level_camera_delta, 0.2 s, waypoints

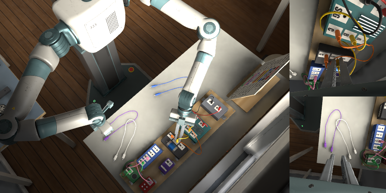R -297 1378 401, 0 100 1, 67 1 -74, 22. L 65 1510 387, -17 81 -55, 95 0 -30, 11. Base. Camera 1589, -7 92 39, 100 7 0

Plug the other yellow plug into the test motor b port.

R500500500 L500508500500500500489 B500500500
